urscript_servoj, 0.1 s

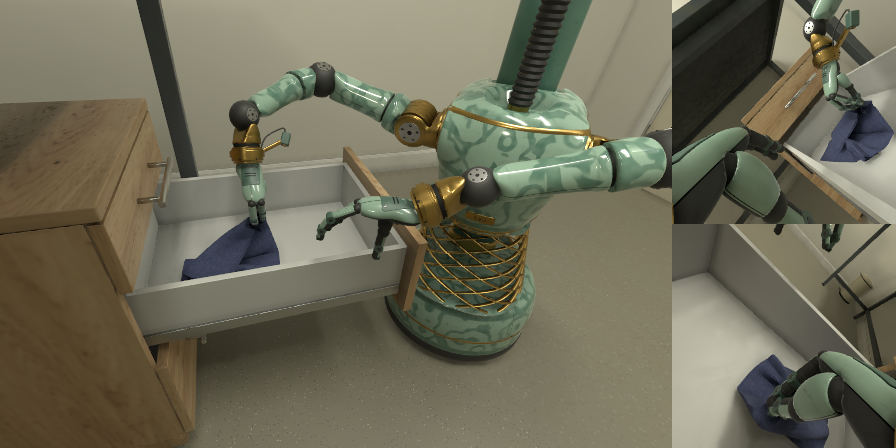R joints 168 71 -2 83 -50 -61 -52, 355 -408 407, -15 -12 -98, 79 59 -19, 0, tips 12 36 105, 18 40 105, 4 44 106. L joints 116 2 66 89 54 15 -110, 421 -171 483, 22 -40 -89, -43 78 -45, 81, tips 13 10 103, 18 -89 104, 3 -89 105. Torso joints 130. Camera 804 -10 820, -73 -36 -59, -47 88 4
servoj([2.9379, 1.2477, -0.0333, 1.4418, -0.8645, -1.0686, -0.9029]) # right
rq_move(255) # right
set_thumb([0.012, 0.036, 0.105]) # right
set_index([0.018, 0.040, 0.105]) # right
set_middle([0.004, 0.044, 0.106]) # right
servoj([2.0296, 0.0362, 1.1445, 1.5474, 0.9461, 0.2538, -1.9183]) # left
rq_move(0) # left
set_thumb([0.013, 0.010, 0.103]) # left
set_index([0.018, -0.089, 0.104]) # left
set_middle([0.003, -0.089, 0.105]) # left
set_torso([0.130])

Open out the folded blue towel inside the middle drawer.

servoj([2.9765, 1.1664, -0.2003, 1.4250, -0.7788, -1.0675, -1.0224]) # right
set_thumb([0.014, 0.051, 0.100]) # right
set_index([0.017, 0.033, 0.102]) # right
set_middle([0.004, 0.039, 0.103]) # right
servoj([2.0283, 0.0368, 1.1449, 1.5475, 0.9448, 0.2547, -1.9180]) # left
